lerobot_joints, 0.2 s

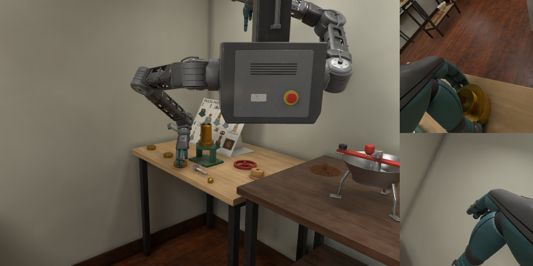R joints 125 16 -75 93 57 -102 80, 517 14 694, 52 1 -85, 84 -19 51, 96, tips 15 -12 123, 21 106 124, 4 106 125, -13 107 122. L joints 83 50 -123 88 -71 82 31, 389 338 20, 1 0 -100, 100 -1 1, 62, tips 15 -8 125, 24 -85 125, 6 -85 125, -10 -41 65. Torso joints 406. Base. Camera -1128 220 564, 97 1 -25, 1 -100 0
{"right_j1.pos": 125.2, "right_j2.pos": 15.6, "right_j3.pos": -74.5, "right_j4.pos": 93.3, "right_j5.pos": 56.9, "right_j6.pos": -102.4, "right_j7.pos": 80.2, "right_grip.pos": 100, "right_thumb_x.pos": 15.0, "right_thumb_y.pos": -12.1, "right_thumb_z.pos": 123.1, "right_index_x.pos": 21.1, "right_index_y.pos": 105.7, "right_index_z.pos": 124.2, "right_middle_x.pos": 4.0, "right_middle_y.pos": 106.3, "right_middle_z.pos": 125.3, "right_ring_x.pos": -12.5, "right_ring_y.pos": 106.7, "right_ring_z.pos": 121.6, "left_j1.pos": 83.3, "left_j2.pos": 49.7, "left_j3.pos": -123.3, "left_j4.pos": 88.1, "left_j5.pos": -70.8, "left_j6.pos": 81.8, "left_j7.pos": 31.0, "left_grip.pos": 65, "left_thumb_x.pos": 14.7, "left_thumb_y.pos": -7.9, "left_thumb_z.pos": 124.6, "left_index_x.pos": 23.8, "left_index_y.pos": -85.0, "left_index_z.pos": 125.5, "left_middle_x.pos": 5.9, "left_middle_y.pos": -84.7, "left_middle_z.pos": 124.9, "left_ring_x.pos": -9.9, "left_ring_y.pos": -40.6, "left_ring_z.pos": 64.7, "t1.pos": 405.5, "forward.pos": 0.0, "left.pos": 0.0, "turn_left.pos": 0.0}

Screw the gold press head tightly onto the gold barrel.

{"right_j1.pos": 125.2, "right_j2.pos": 15.5, "right_j3.pos": -74.5, "right_j4.pos": 93.3, "right_j5.pos": 56.9, "right_j6.pos": -102.4, "right_j7.pos": 80.3, "right_grip.pos": 100, "right_thumb_x.pos": 14.9, "right_thumb_y.pos": -12.0, "right_thumb_z.pos": 123.1, "right_index_x.pos": 21.1, "right_index_y.pos": 105.6, "right_index_z.pos": 124.3, "right_middle_x.pos": 3.9, "right_middle_y.pos": 106.3, "right_middle_z.pos": 125.3, "right_ring_x.pos": -12.6, "right_ring_y.pos": 106.7, "right_ring_z.pos": 121.6, "left_j1.pos": 83.8, "left_j2.pos": 50.1, "left_j3.pos": -123.2, "left_j4.pos": 88.7, "left_j5.pos": -70.8, "left_j6.pos": 82.2, "left_j7.pos": 31.2, "left_grip.pos": 48, "left_thumb_x.pos": 18.7, "left_thumb_y.pos": -52.7, "left_thumb_z.pos": 113.6, "left_index_x.pos": 21.8, "left_index_y.pos": -62.5, "left_index_z.pos": 122.5, "left_middle_x.pos": 5.9, "left_middle_y.pos": -61.7, "left_middle_z.pos": 119.5, "left_ring_x.pos": -9.9, "left_ring_y.pos": -40.6, "left_ring_z.pos": 61.8, "t1.pos": 405.7, "forward.pos": 0.1, "left.pos": 0.0, "turn_left.pos": 0.0}
